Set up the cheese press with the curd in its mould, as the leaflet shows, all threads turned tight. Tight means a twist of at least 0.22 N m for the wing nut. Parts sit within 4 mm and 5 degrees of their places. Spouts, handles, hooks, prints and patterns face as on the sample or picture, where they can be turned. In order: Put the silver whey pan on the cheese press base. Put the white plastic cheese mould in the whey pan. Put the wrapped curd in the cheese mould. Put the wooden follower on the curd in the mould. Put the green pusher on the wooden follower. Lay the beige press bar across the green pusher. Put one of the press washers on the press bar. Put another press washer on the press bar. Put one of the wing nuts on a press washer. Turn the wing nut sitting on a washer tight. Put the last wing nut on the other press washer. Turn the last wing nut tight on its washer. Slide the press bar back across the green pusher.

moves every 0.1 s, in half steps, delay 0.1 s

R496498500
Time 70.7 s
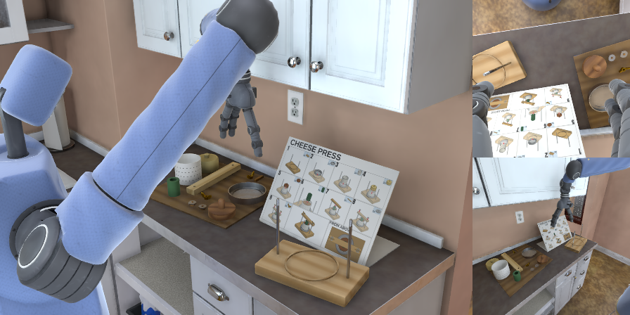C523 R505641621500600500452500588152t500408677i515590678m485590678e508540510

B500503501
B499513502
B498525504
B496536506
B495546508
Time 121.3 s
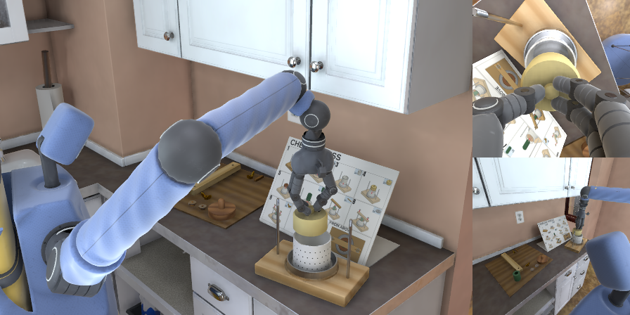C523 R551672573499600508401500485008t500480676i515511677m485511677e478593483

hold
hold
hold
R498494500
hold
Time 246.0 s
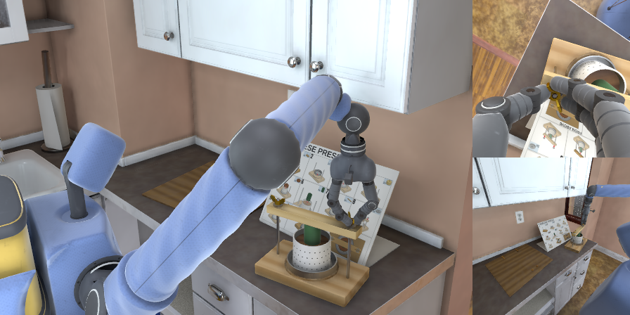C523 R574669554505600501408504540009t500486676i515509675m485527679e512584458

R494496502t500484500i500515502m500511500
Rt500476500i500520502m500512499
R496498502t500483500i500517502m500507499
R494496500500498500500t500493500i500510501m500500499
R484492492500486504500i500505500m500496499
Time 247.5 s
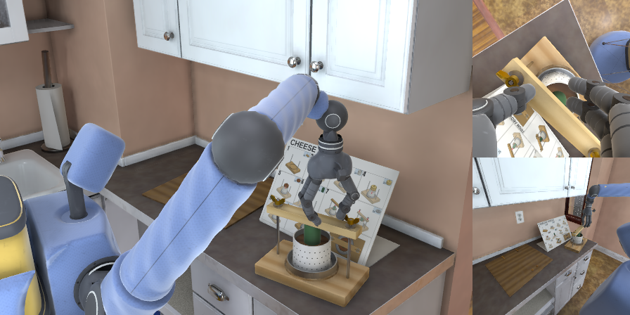C523 R560667557500600500402500480042t500468677i515533678m485533678e507580460

R542500508500466500500
R544498490500468500500t500498500e502498512
R542498476502468498500t500497500e496498500
R532498462502466498500t500496500
R522498452500466498500
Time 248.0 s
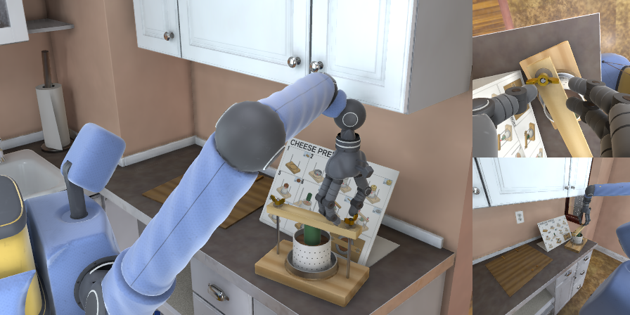C523 R571668556499600500414500450041t500469676i515533678m485533678e506579462

R506498450500466498500t500497500
R490498454500466500500
R476496460498466500500e490508462
R466496474498468498500t500501500e502516462
R462496492498468500500t500503500e500510472
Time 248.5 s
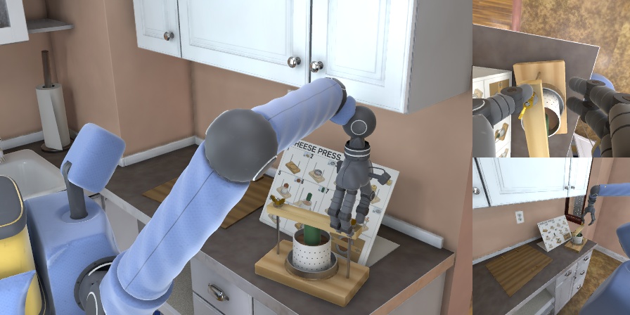C523 R570668543500600501435500424047t500462677i515533678m485533678e503581452

R462498506500466500500t500504500e494500490
R470498524500466500500
R482496534500466500500t500503500
R500498540500466502500
R516500540500466502500
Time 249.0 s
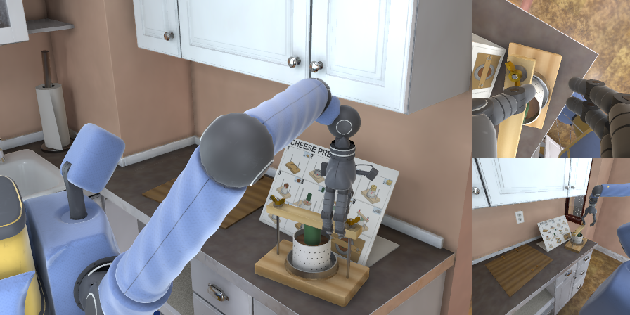C523 R564668548500600501463501407042t500468676i515533678m485533678e502579455

R534500534500466500500e528502540
R544498524500468498500t500497500e538514530
R544498506500482498500e532514520
R540498492t500496501
R532496478
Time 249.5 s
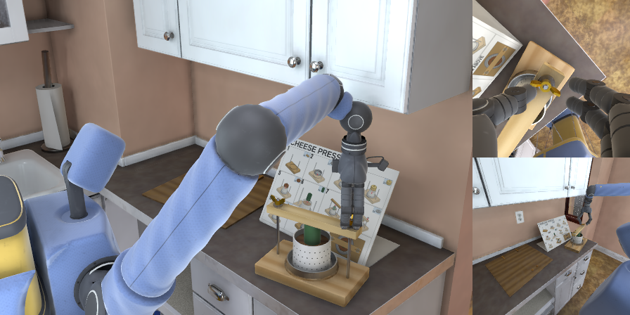C523 R575668553499600500487500401043t500467676i515533678m485533678e508580463

R522496466
R508498458500500500500
R492498458
R476496464t500502499
R462496474t500503499
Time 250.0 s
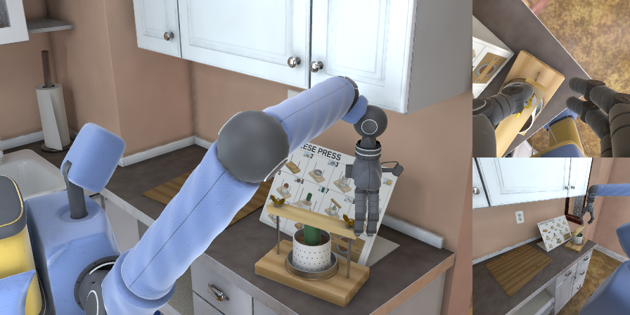C523 R578668543499600501487501401047t500463678i515533678m485533678e507582455

R454496488t500504499
R452498504t500504499e488498484
R458498522t500503499
R468496536
R484498544
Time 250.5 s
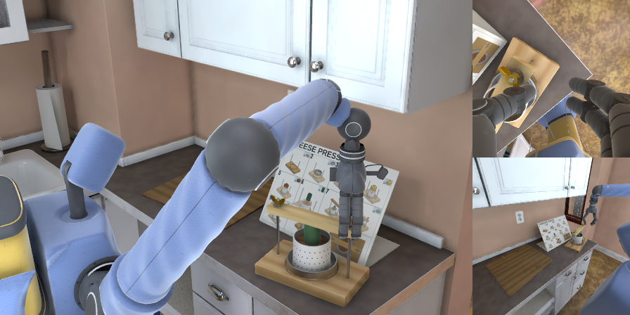C523 R567668544500600500487500401042t500468676i515533678m485533678e504581452

R500498546
R516498540t500498501
R528500530t500497501
R538498514t500496501
R542498500t500496501
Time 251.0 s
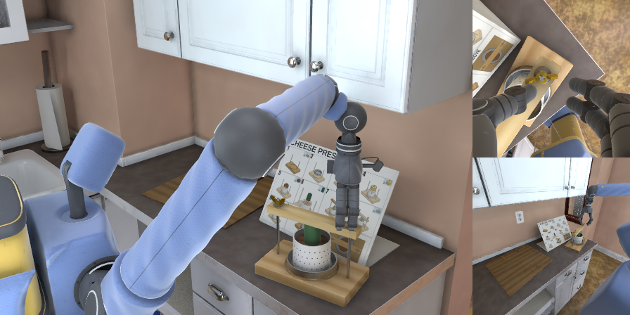C523 R571668554499600500488500401041t500468676i515533678m485533678e508580462

R536498484t500496501e506504506
R528498470e500504492
R514496460e498506478
R500496458t500501500e494506468
R482498460t500502500
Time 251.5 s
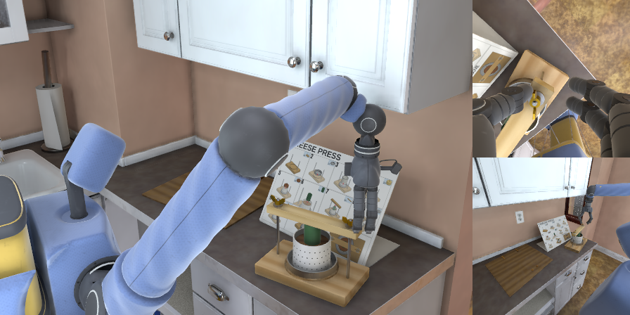C523 R579668547499600500488500401047t500463677i515533678m485533678e507581458

R466498468t500503499
R456496482t500504499
R452496498t500505499
R456498516
R464498530t500503500
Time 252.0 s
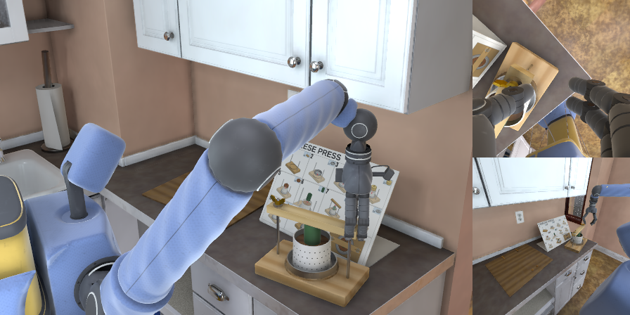C523 R570669541500600500487500401043t500467676i515533678m485533678e504582450

R478498540t500501500
R492498546t500499500e510494532
R508498544
R522498536t500496501
R536498522
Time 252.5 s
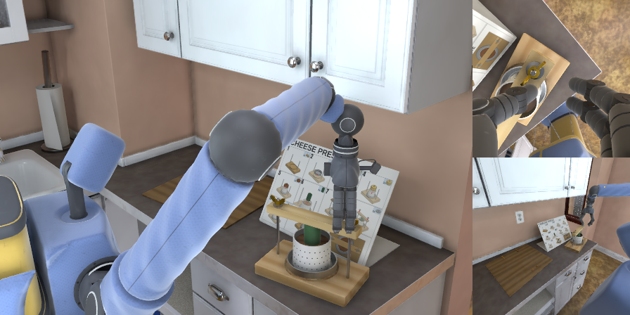C523 R568669552500600500487500401040t500470676i515533678m485533678e506580460

R540498508t500495501
R534498496
R522498488t500496500
R512498486t500498500
R504498490
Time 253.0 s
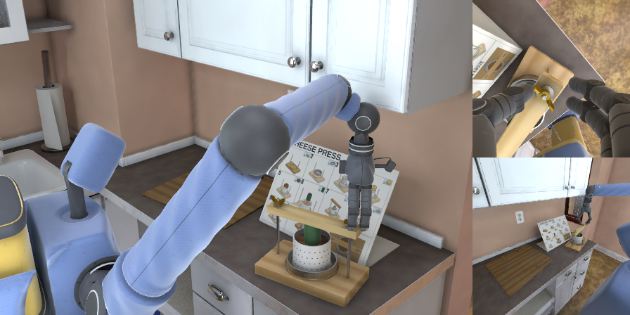C523 R577669552499600500488500401046t500464677i515533678m485533678e509581462

R496498506t500501500
R490500522t500502500
R488502530t500502500
R488500528t500502500
R490498516
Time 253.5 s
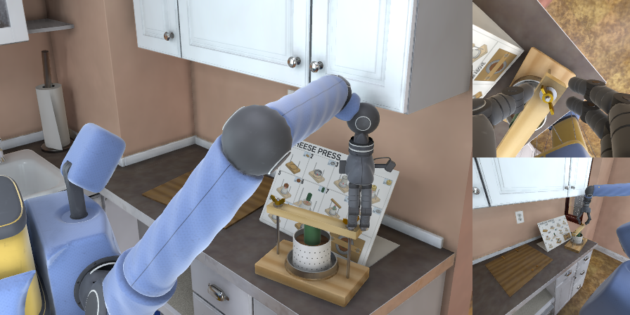C523 R576670556500600500487500401045t500465677i515533678m485533678e510581465

hold
hold
hold
Rt500512500i500488500m500490500
Rt500515501i500489501m500488501
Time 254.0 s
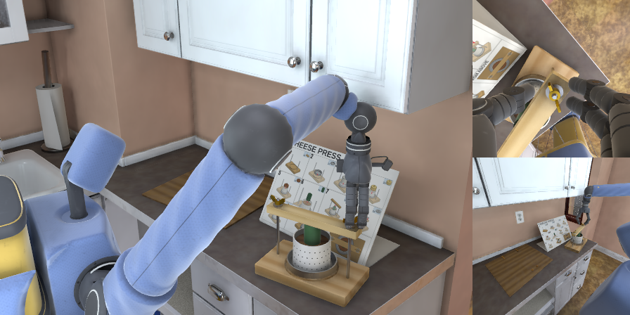C523 R576670557500600500487500401044t500466677i515532678m485532678e510581465

Rt500516500i500488500m500488500
Rt500516499
Rt500511498m500495499
Rm500493498
Rt500503499m500491498
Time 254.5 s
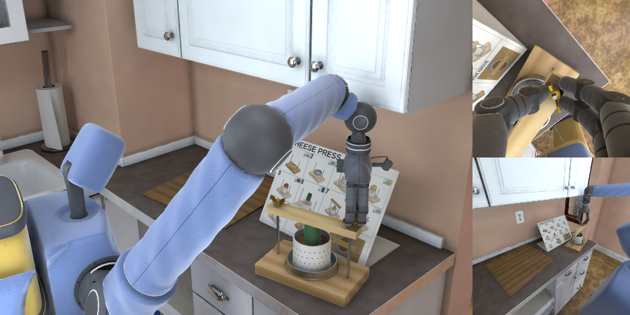C523 R576670557500600500487500401009t500488676i515519678m485521679e510581465

Rt500504498m500490497
Rt500505498m500489496
Rt500506497m500488496
Rt500507497m500488495
hold
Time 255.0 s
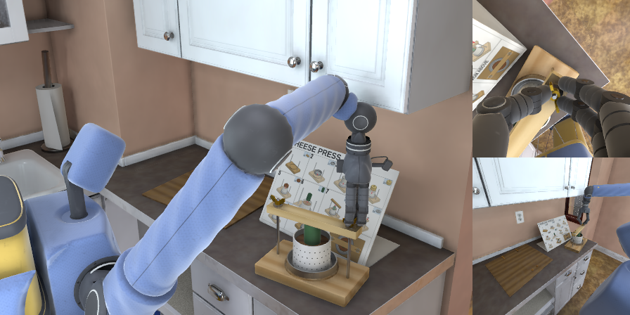C523 R576670557499600500487500401006t500490676i515519678m485519678e510581465

R498496502500506500500e500500502
R498496500500530500500e506504498
R500496500500556498500
R500496498500568498500
R498496496500572500500
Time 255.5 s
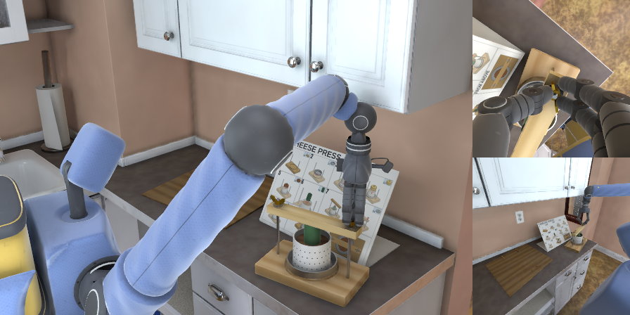C523 R576670556500600500460500408004t500492675i515519678m485518678e512582464

R498498496500572500500e516516492
R496496496500568500500
R496496498500556500500
R498498498500544500500
R496496500498538500500e508504500
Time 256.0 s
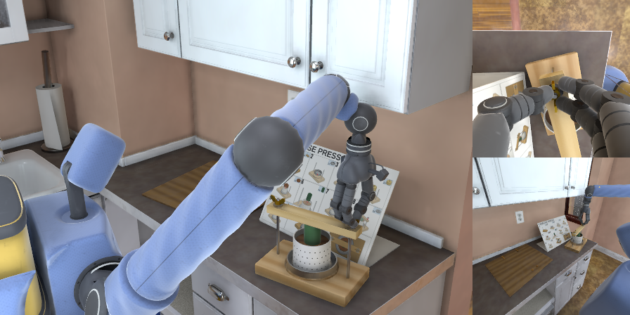C523 R576670555500600501415500447004t500492675i515519678m485518678e515586461

R496496500498536500500e494494504
R496498500500536500500e486488504
R496496498500534500500
R496496500500522500500
Rt500498501m500501501
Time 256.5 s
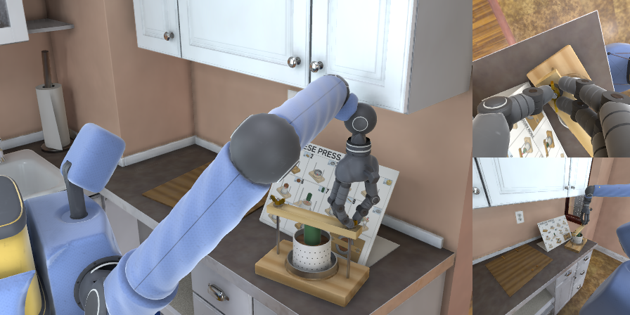C523 R575670555500600500402500478004t500492675i515519678m485518678e513584462

Rt500496502m500502501
Rt500495502
R496498500500506500500
R496498498500532500500t500500499m500498500
R494498498500562500500t500502499m500497499e512512492
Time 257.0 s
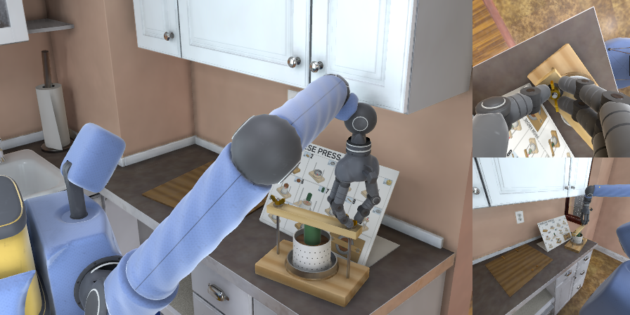C523 R575670555500600500401500484010t500487677i515519678m485520679e514585461

R492498498500576498500t500503499m500495498e502504496
R492498500500580498500t500504499m500493497e492492500
R492498502500578500500t500507498m500489496e498498500
R494498502500578500500t500510496m500486495e512510496
R494498502500580500500t500513495m500484494e508508496
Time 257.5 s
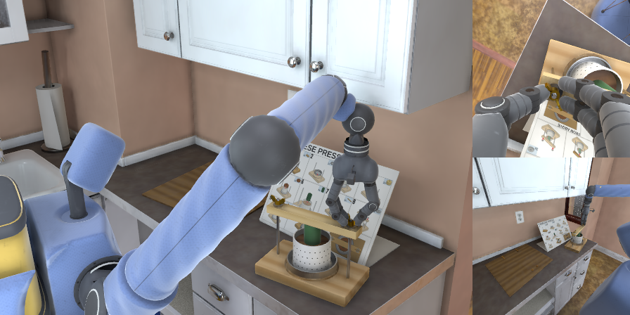C523 R574670554500600500415500553012t500486677i515519678m485523679e514585460

R492498502500582500500t500518492m500481493e496496500
R494500504500584500500t500516493m500484495e500502500
R494498502500584500500
R496500502500586500500m501480495e510508498
R496500504500590500500m501474493e496494504
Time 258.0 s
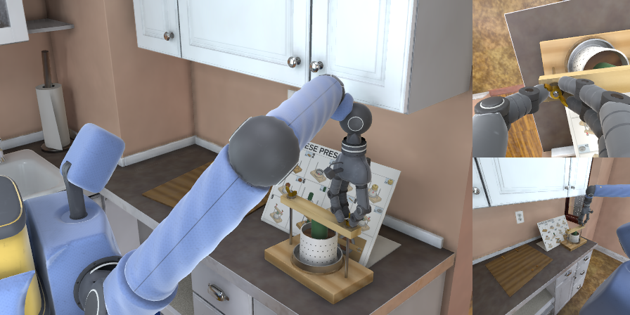C523 R573670554500600500472500596017t500487677i515519678m485533680e513585460

R490496506498586500500t500513494m502478493
R488496508498582498500t500512494i500498500m500494498e514510500
R494498510500582498500t500514493i500496500e514510500
R500500510500588498500t500508496i500497500e498496508
R506502506498594498500e498496508
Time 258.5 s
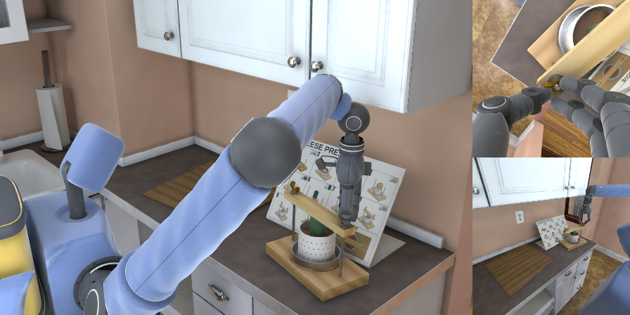C523 R571669556499600501542500591003t500491675i515521678m485510674e513584461

R506500502496592496500
R512506498494588494500
R520516498490580488500e512508506
R524522496482572482500t500505499
R518522500474568478500
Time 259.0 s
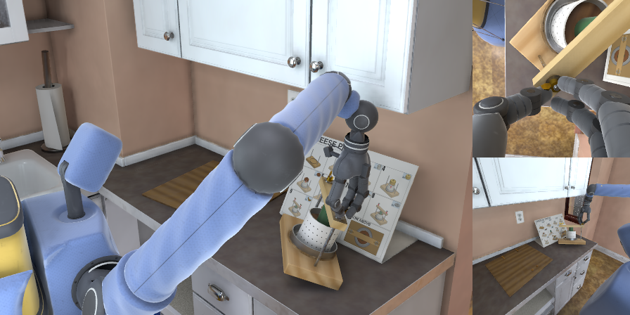C523 R570668556489599509581503558004t500487675i515518679m485510675e517589456

R500504512478566480500e492480538
R492492514484558486500e484476526
R492494508490536492500e488482522
Rt500509497e496492516
Rt500507498
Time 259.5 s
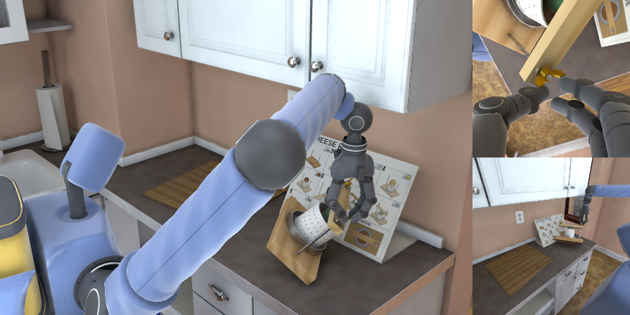C523 R572669557499600501597500524005t500486676i515519677m485510675e515585461

Rt500505498
Rt500504499
hold
R496500506t500504499
R496502506
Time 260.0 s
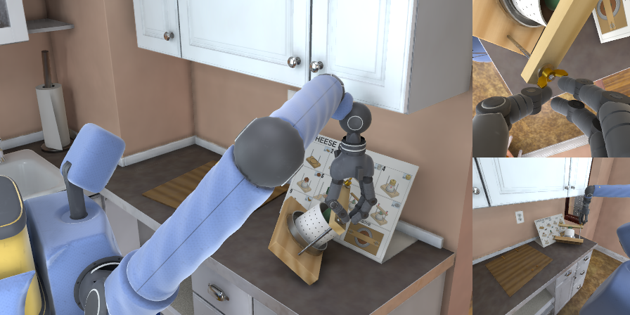C523 R572670556499600500598500522001t500490675i515518678m485510675e515585462

R494502506
R492502508500498498500
R492500508498496496500
R490500508498496496500t500503499
R486498510498494494500
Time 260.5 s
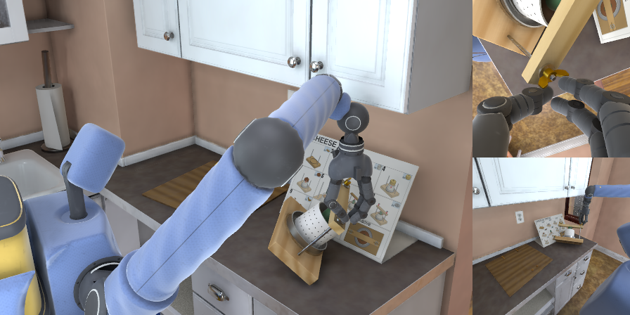C523 R571670557501600500597499523001t500491675i515519678m485510675e514585461

R482496510496492492500i500499500
R482496510496492492500
R486498508498492494500
R488500506498492496500
R492500506t500504499
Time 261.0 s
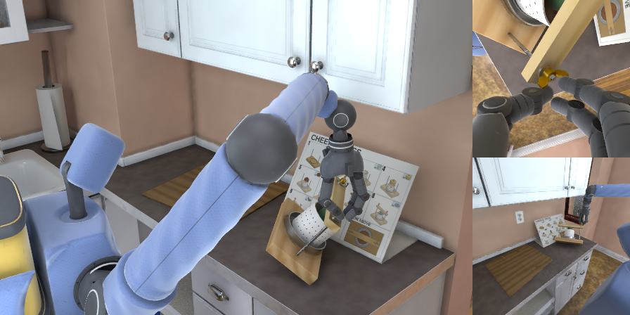C523 R568668558508600498596493528000t500492675i515518678m485510675e511583460

R494500504t500502499i500502501
R496502502498498500500t500501500i500505502
Ri500506502
Rt500499501i500506503
hold
R494500502498498498500
R490500504498496498500
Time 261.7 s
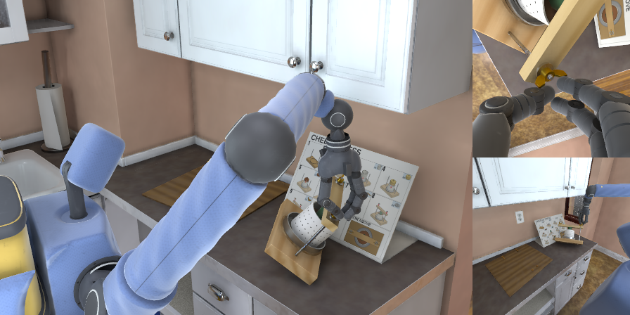C523 R568668558508600498595493530000t500494675i515517677m485510675e511583461

R486500504498492496500
R484500506496490494500
R482500506494488492500
R478498508494486490500e484488504
R476500508494486490500e482486504
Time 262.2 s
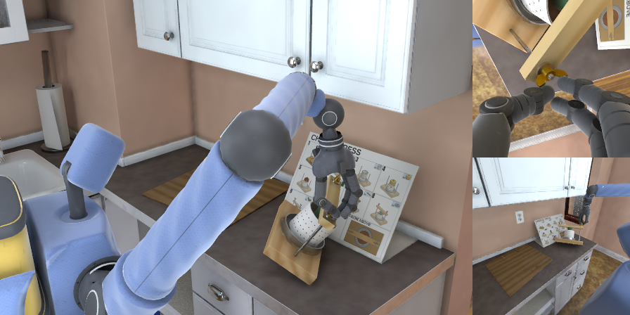C523 R565667559515599496592488537000t500493675i515517677m485510675e507580460

R474500508494486490500
R474500508492484490500
R478502508492484490500
R478502508492486492500
R478494506494488492500
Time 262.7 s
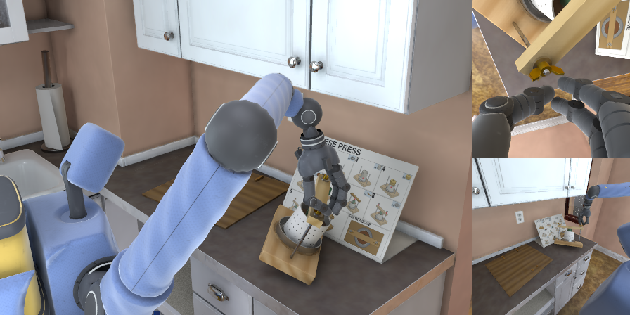C523 R559667561525597494585481549000t500493675i515521679m485510675e503577462

R480490506496492492500
R486494504496494494500
R492498502
hold
hold
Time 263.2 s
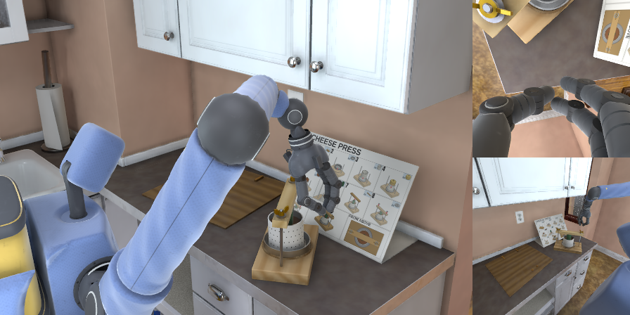C523 R556666561530595492581479555000t500493675i515521680m485510675e500575463

R496498500500490502500t500484502i500500499m500511504
R496496502500478502500t500475502i500509499m500520504
R494496506502468504500t500470501i500517499m500526503e504512470
R490498512502458506500
R486498518500448506500
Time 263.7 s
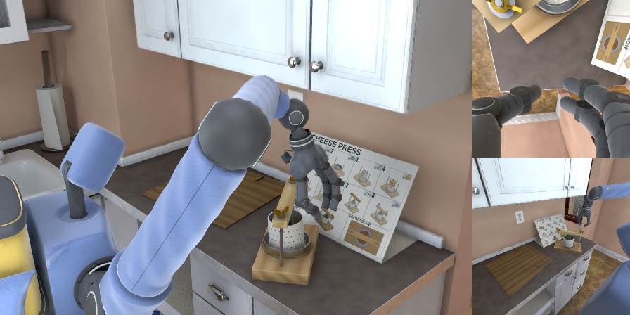C523 R556666562528596498570481569043t500466677i515532679m485531679e501577457

R484498524498444508500
R482498532498444508500e538532484
R478500538498444508500e542532490
R476502540498444508500e528518502
R472500544498442506500e516504512
